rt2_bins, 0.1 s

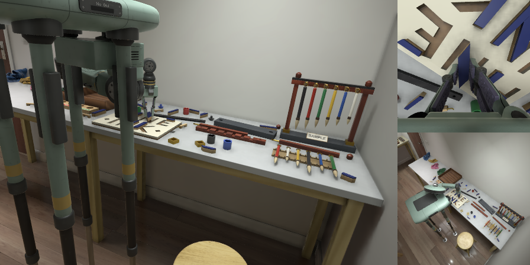R 502 128 852, 1 0 -100, -76 65 -1, 21. Base. Camera -440 -729 1243, 81 47 -36, 52 -85 8

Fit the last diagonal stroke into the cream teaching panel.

0 127 129 127 128 128 128 255 128 128 128
